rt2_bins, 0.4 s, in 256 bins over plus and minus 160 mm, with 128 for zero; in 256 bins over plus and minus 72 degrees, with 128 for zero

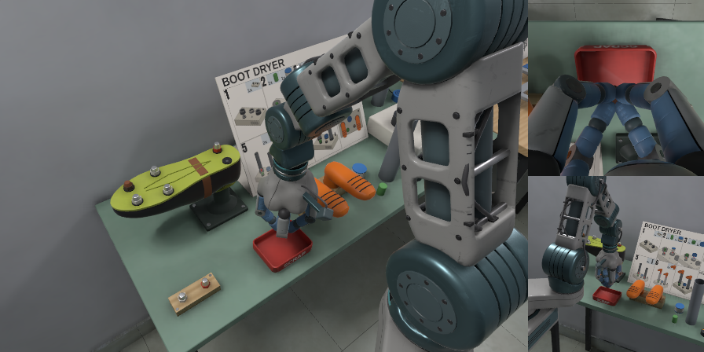R 450 -155 85, 0 0 -100, 71 70 0, 5, tips 0 -13 157, 11 0 157, 0 11 156, -13 0 157. Base. Camera 123 151 677, 56 -43 -71, -59 -81 2

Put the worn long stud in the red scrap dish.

0 128 137 110 128 128 128 255 128 128 128 129 128 128 128 128 128 129 128 127 128 128 128
